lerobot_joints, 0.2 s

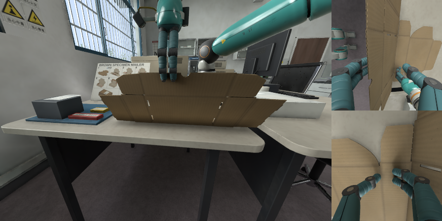R joints 120 40 -100 68 -79 68 52, 633 -86 22, 9 -1 -100, -100 0 -9, 24, tips 0 -21 146, 12 20 147, -12 20 147. L joints 121 49 -69 101 -86 95 80, 503 37 190, 14 -1 -99, 99 0 14, 70, tips 0 44 146, 12 -43 147, -12 -43 146. Torso joints 370. Base. Head 7 18. Camera 185 11 186, 94 11 -31, 12 -99 0
{"right_j1.pos": 119.6, "right_j2.pos": 39.9, "right_j3.pos": -100.4, "right_j4.pos": 67.9, "right_j5.pos": -78.7, "right_j6.pos": 67.5, "right_j7.pos": 51.7, "right_grip.pos": 19, "right_thumb_x.pos": 0.0, "right_thumb_y.pos": -21.5, "right_thumb_z.pos": 145.7, "right_index_x.pos": 11.5, "right_index_y.pos": 20.1, "right_index_z.pos": 146.8, "right_middle_x.pos": -11.5, "right_middle_y.pos": 19.9, "right_middle_z.pos": 146.8, "left_j1.pos": 121.0, "left_j2.pos": 48.6, "left_j3.pos": -69.2, "left_j4.pos": 101.1, "left_j5.pos": -86.4, "left_j6.pos": 95.0, "left_j7.pos": 79.7, "left_grip.pos": 56, "left_thumb_x.pos": 0.0, "left_thumb_y.pos": 44.1, "left_thumb_z.pos": 145.7, "left_index_x.pos": 11.5, "left_index_y.pos": -43.4, "left_index_z.pos": 146.6, "left_middle_x.pos": -11.5, "left_middle_y.pos": -43.5, "left_middle_z.pos": 146.2, "t1.pos": 369.9, "forward.pos": 0.0, "left.pos": 0.0, "turn_left.pos": 0.0, "pan.pos": 6.8, "tilt.pos": 18.3}

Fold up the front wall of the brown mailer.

{"right_j1.pos": 119.1, "right_j2.pos": 39.5, "right_j3.pos": -100.8, "right_j4.pos": 67.9, "right_j5.pos": -79.1, "right_j6.pos": 67.0, "right_j7.pos": 52.0, "right_grip.pos": 24, "right_thumb_x.pos": 0.0, "right_thumb_y.pos": -21.7, "right_thumb_z.pos": 145.7, "right_index_x.pos": 11.5, "right_index_y.pos": 25.9, "right_index_z.pos": 148.5, "right_middle_x.pos": -11.5, "right_middle_y.pos": 25.5, "right_middle_z.pos": 149.3, "left_j1.pos": 119.1, "left_j2.pos": 50.2, "left_j3.pos": -70.3, "left_j4.pos": 112.7, "left_j5.pos": -91.3, "left_j6.pos": 92.7, "left_j7.pos": 88.9, "left_grip.pos": 55, "left_thumb_x.pos": 0.0, "left_thumb_y.pos": 44.3, "left_thumb_z.pos": 145.7, "left_index_x.pos": 11.5, "left_index_y.pos": -41.4, "left_index_z.pos": 146.6, "left_middle_x.pos": -11.5, "left_middle_y.pos": -41.5, "left_middle_z.pos": 147.2, "t1.pos": 369.4, "forward.pos": 0.0, "left.pos": 0.0, "turn_left.pos": 0.0, "pan.pos": 6.8, "tilt.pos": 18.2}
